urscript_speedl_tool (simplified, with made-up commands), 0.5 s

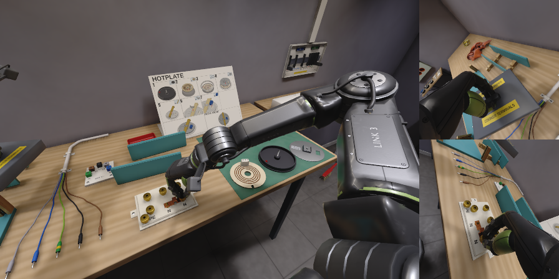R -80 424 315, 1 100 -1, -94 1 33, 5, tips 15 37 124, 24 57 126, 7 57 125, -10 40 66, -22 39 60. L -542 275 315, 0 100 -1, 99 0 16, 9, tips 15 -35 124, 24 -59 125, 6 -59 125, -10 -43 56, -22 -41 51. Base. Head -32 36. Camera 1322, 0 59 81, 100 0 0

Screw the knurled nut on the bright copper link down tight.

right: speedl(in_tool([0.000, 0.000, 0.003, -0.01, 0.00, -0.17]), a=5)
right: rq_move(241)
right: set_thumb([0.000, 0.000, 0.000])
right: set_index([0.000, 0.000, 0.000])
right: set_middle([0.000, 0.000, 0.000])
right: set_ring([0.000, 0.000, 0.000])
right: set_little([0.000, 0.000, 0.000])
left: speedl(in_tool([0.000, 0.000, 0.000, 0.00, 0.00, 0.00]), a=5)
left: rq_move(255)
left: set_thumb([0.000, 0.000, 0.000])
left: set_index([0.000, 0.000, 0.000])
left: set_middle([0.000, 0.000, 0.000])
left: set_ring([0.000, 0.000, 0.000])
left: set_little([0.000, 0.000, 0.000])
set_base([0.000, 0.000, 0.000])
set_head([0.00, 0.00])
